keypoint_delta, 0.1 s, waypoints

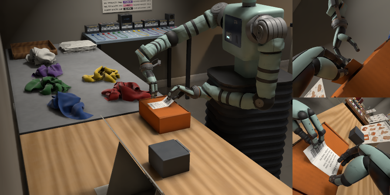R 21 563 1465, 1 100 1, 26 0 -97, 36, tips 13 15 105, 18 63 105, 4 63 105. L 104 588 1465, -78 53 -34, 51 85 16, 0, tips 13 -36 104, 19 -44 104, 4 -45 104. Base. Camera 686, -1 37 93, 100 2 0

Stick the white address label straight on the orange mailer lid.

R511515475500499494496499502t500501499i500500500m500500500 L500499500500501500500501499t501486494i499510495m500506497 B500500500
